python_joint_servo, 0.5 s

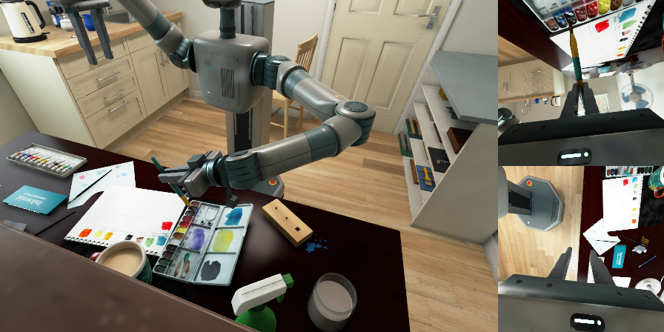R joints 149 20 -123 84 -36 92 134, 541 -117 377, 0 0 -100, 100 8 0, 45. L joints 93 56 -95 90 -28 54 106, 655 179 141, 7 -90 -42, 100 8 0, 13. Torso joints 488. Base. Camera 993 623 610, -67 -37 -64, -49 87 1
right.servo_j([2.597, 0.344, -2.148, 1.468, -0.637, 1.607, 2.344])
right.gripper.move(0.045)
left.servo_j([1.626, 0.973, -1.654, 1.577, -0.483, 0.945, 1.856])
left.gripper.move(0.013)
torso.move(0.488)
base.move(0.000, 0.000, 0.000)

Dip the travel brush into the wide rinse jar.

left.servo_j([1.597, 0.941, -1.658, 1.576, -0.492, 0.902, 1.845])
left.gripper.move(0.000)
